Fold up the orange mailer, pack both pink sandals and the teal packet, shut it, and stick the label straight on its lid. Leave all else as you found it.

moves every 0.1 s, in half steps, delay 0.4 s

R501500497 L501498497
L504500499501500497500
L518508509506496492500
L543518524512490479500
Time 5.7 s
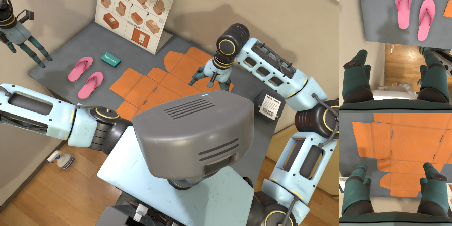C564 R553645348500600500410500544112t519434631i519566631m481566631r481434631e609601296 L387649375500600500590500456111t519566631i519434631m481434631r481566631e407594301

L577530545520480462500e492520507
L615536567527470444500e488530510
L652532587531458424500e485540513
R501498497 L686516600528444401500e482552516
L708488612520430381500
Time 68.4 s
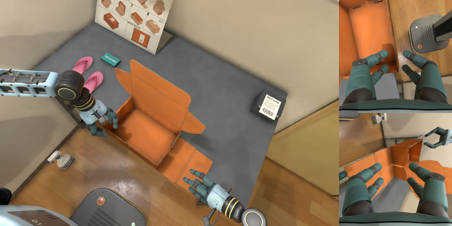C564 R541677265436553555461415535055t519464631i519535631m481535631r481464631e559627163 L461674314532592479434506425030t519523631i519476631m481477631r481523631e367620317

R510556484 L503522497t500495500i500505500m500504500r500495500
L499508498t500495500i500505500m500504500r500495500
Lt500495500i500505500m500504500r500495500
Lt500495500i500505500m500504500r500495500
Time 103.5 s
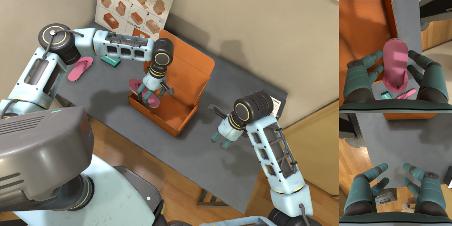C564 R562653303500600500559500580030t519477631i519523631m481523631r481477631e587622234 L502668346484597482430476433047t519532631i519468631m481465631r481535631e434614355

L495598497
L495570497e506528498
L496548499t500497500i500507499m500510499r500489499
L496526499t500499500i500502500m500503500r500496500
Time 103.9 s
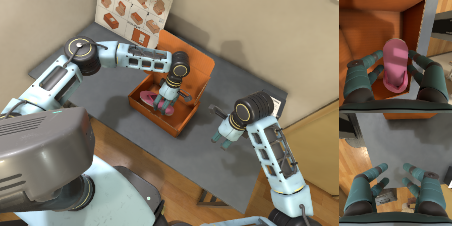C564 R563653303500600500559500580030t519477631i519523631m481523631r481477631e587622234 L514681343484596479443473423047t519532631i519468631m481465631r481535631e446621352

L496512501t500501500i500499500m500499500r500501500
Lt500503500i500497500m500497500r500503500
Lt500504500i500496500m500497500r500504500
Lt500503500i500497500
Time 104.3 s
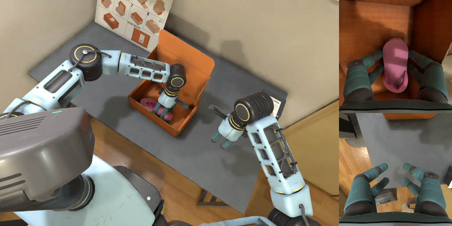C564 R562653302500600500559500580030t519477631i519523631m481523631r481477631e587623234 L514695343484597479443474422047t519532631i519468631m481465631r481536631e447627351

Lt500503500i500497500m500499500r500499500
Lm500501500
Lm500501500
Lr500499500
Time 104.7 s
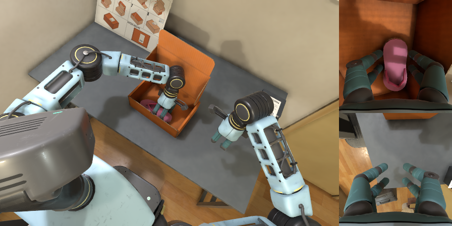C564 R562653303500600500559500580030t519477631i519523631m481523631r481477631e587623234 L514696343485597479443474422053t519535631i519466631m481462631r481538631e447628351

hold
hold
hold
R494498500
L496500499
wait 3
L497498499
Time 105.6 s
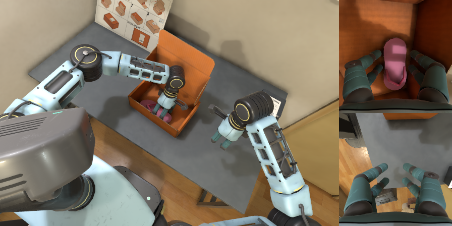C564 R562653303500600500559500580030t519477631i519523631m481523631r481477631e587623234 L514696343485597479443474422058t519538631i519463631m481462631r481538631e447628351

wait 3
L497492499
L498478501
L499444503
L501402504
L494370502500502500500t500509500i500490500m500491500r500509500
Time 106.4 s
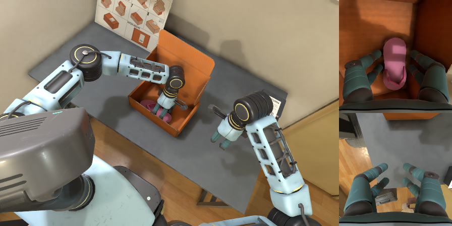C564 R562653303500600500559500580030t519477631i519523631m481523631r481477631e587623235 L513696343485597479443474422058t519538631i519463631m481462631r481538631e446628352

L479358498500506500500e476434505
L444378503501516497500e448440516
L403420517503528495500t500503500e406458527
L370460534502540493500e378484531
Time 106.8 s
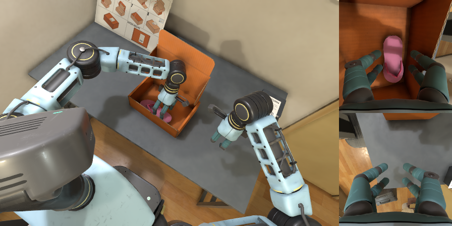C564 R562653303500600500559500580030t519477631i519523631m481523631r481477631e587623235 L514687344485597479443474422059t519538631i519463631m481462631r481538631e446625352

L350486544501548491500e355496526
L344498550501550491500
L344504552501552491500
L346510558504552492500
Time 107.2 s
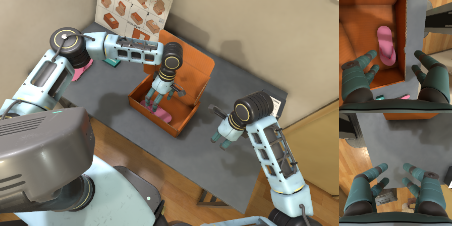C564 R562653302500600500559500580030t519477631i519523631m481523631r481477631e587622234 L505669345486597482435477427077t519547631i519454631m481454631r481546631e438615354

L350518563504552492500
L354524570504552492500e366516466
L357530573502550493500
L360532577502550493500
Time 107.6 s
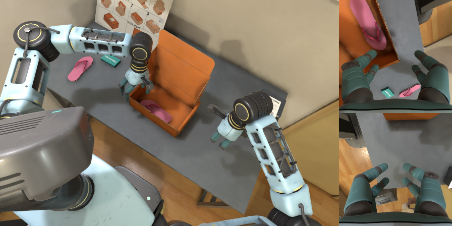C564 R562653303500600500559500580030t519477631i519523631m481523631r481477631e587622234 L481668353487598487417482448077t519547631i519453631m481453631r481546631e414615357

L361534578504550492500
L362534580503552491500
L360534581505552490500
L360536581504552492500
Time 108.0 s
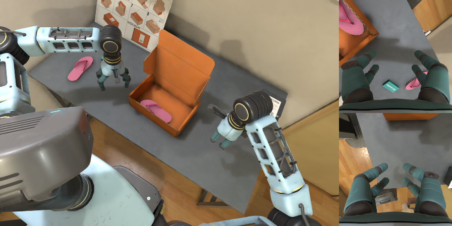C564 R562653303500600500559500580030t519477631i519523631m481523631r481477631e587622234 L458672365490599492404488473077t519547631i519453631m481453631r481546631e391618353

L360534581506552492500
L362534580506552492500
L360534581506550492500
L382530566505542494500
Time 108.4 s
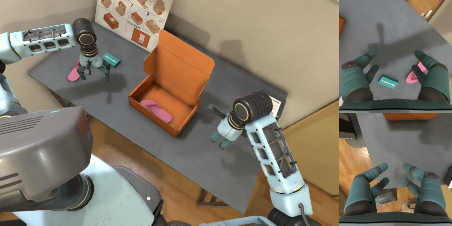C564 R562653303500600500559500580030t519477631i519523631m481523631r481477631e587622234 L436677378495600496400495501077t519547631i519453631m481453631r481546631e374622343

L423520543503528497500
hold
hold
hold
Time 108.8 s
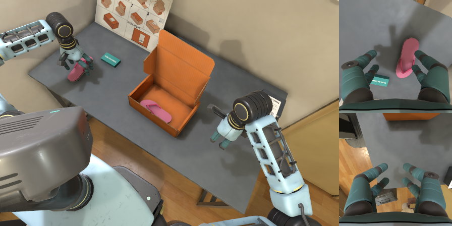C564 R562653303500600500559500580030t519477631i519523631m481523631r481477631e587622234 L414683391500600499404500528077t519547631i519453631m481453631r481547631e365624334

hold
hold
hold
R501500497
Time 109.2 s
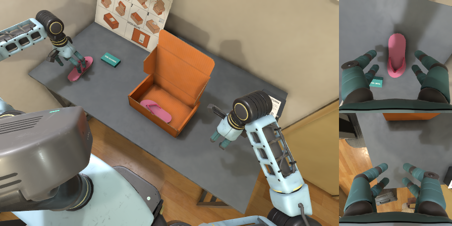C564 R562653303500600500559500580030t519477631i519523631m481523631r481477631e587622235 L407684395501600499407501537077t519547631i519453631m481453631r481547631e364625332

L501498497
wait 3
L496544495500498500500
L494586494
L494594494
L496570495t500493500i500507500m500506500r500494500
L499536496t500487500i500513500m500512500r500488500
